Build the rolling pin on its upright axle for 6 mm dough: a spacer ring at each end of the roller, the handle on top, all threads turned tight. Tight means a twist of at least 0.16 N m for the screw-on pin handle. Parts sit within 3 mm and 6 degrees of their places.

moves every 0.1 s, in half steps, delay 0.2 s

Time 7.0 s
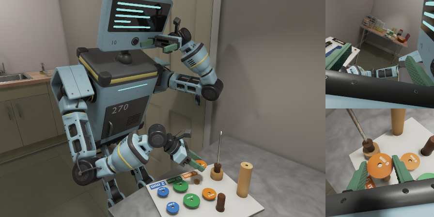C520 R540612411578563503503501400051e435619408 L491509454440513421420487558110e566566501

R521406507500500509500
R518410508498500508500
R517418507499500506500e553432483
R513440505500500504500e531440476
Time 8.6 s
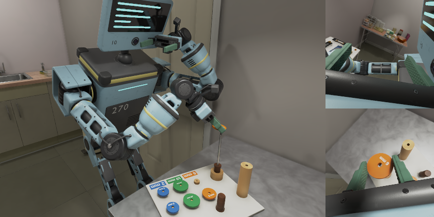C520 R558581419570571503504501400051e461592405 L491509454440513421420487558110e566566501

hold
R500500500
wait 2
R500504500
R502508501
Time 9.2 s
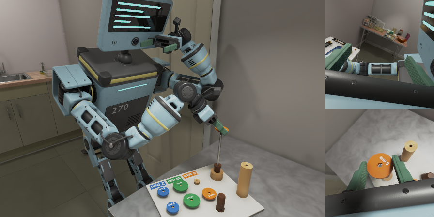C520 R559583419571571503504501400051e461593405 L491509454440513421420487558110e566566501

R502510501
R502512501
R500512500
R503510499
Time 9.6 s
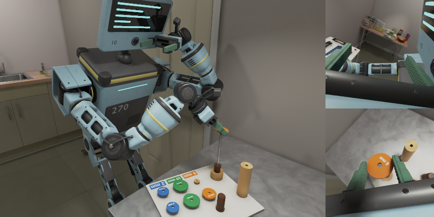C520 R559585419571571503504501400051e461594405 L491509454440513421420487558110e566566501

R503510499
R502510501
R502510501
R500510500
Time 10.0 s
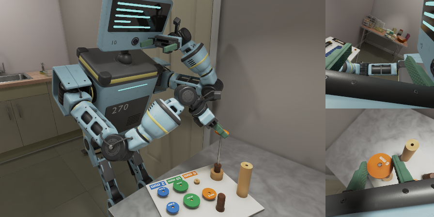C520 R560587419570571503504501400051e460595406 L491509454440513421420487558110e566566501

hold
R500502500
hold
hold
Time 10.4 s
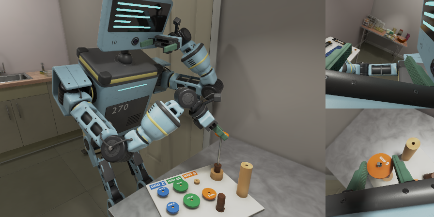C520 R560589419571571503504501400051e460596406 L491509454440513421420487558110e566566501

R500508500501500494500
R498516499500500488500
R496528498501500482500
R496538500502500480500e459556512
R497560501501500485500
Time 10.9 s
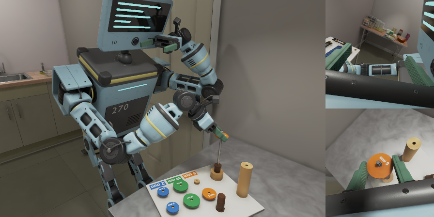C520 R560591419575566503504500400051e456601406 L491509454440513421420487558110e566566501

R500578500499500493500
R500590500
R500590500
R500576500
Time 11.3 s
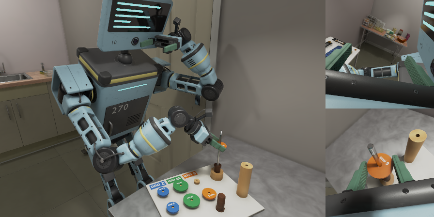C520 R559606419580559503504501400051e447612409 L491509454440513421420487558110e566566501

R499558502
R499538502
R500524500
hold
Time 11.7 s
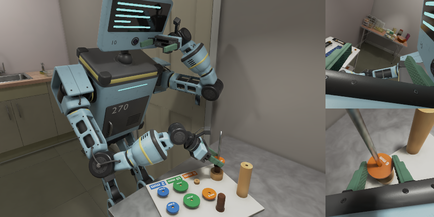C520 R559621419580559503504500400051e443617412 L491509454440513421420487558110e566566501

R500502500
hold
hold
R500500500500500500513
hold
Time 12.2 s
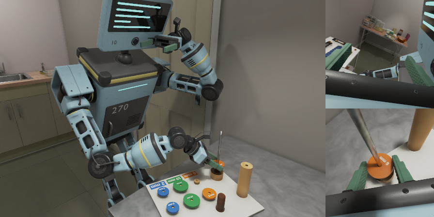C520 R559623419580560503504500400051e443617412 L491509454440513421420487558110e566566501

hold
hold
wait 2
R489492499
R476480498
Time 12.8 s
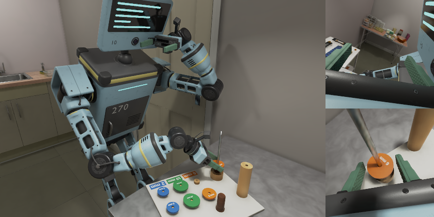C520 R559623419580560503504500400064e443617412 L491509454440513421420487558110e566566501

R461464497
R450450491
R459438471501504498500
R474432452499506497500
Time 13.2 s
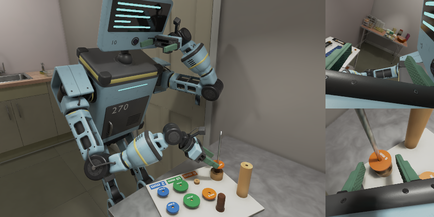C520 R551616418580559503504500400064e438618408 L491509454440513421420487558110e566566501

R493430437499508497500
R509436430501510498500
R530452432502510496500
R550472438500508496500
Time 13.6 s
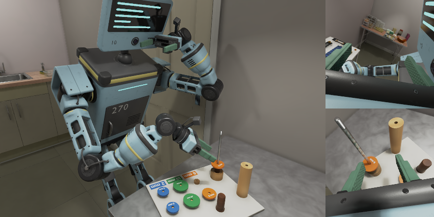C520 R549601405582558498498500400064e439611401 L491509454440513421420487558110e566566501

R563502459
R565524481500502500500
R551528494
R533520498
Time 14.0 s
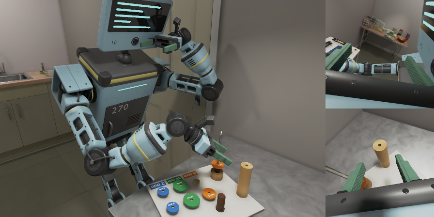C520 R561600396582557496494501400064e448605401 L491509454440513421420487558110e566566501

R516512500
hold
hold
R509512500
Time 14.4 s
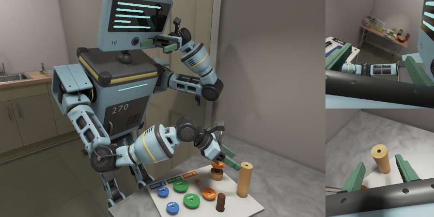C520 R566603395582557495494501400064e450604403 L491509454440513421420487558110e566566501

R519526499
R530540498
R539550499
R538548498
